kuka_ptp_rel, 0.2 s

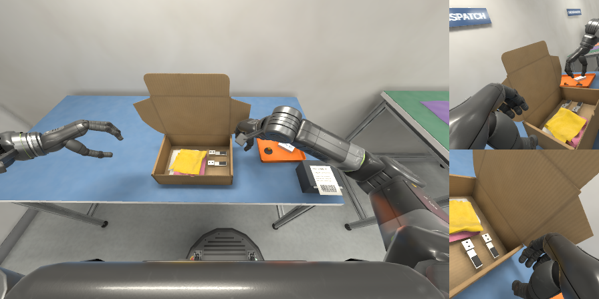R joints 56 38 -59 123 42 -81 45, 436 -68 939, 4 5 -100, 89 44 6, 30, tips 15 24 124, 21 69 125, 4 69 125, -13 70 122, -28 71 109. L joints 76 102 -87 113 -19 40 116, 364 341 1021, 16 -57 -81, -74 47 -48, 44, tips 15 -17 124, 21 -76 125, 4 -76 125, -13 -76 122, -28 -78 110. Torso joints 299. Base. Head 0 52. Camera 83 1 1381, 59 0 -81, 0 -100 0

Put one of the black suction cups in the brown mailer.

R: PTP_REL {A1 -0.61, A2 6.73, A3 1.94, A4 -3.61, A5 9.50, A6 8.13, A7 -14.17}
L: PTP_REL {A1 0.02, A2 0.00, A3 -0.04, A4 -0.10, A5 0.08, A6 0.09, A7 -0.09}
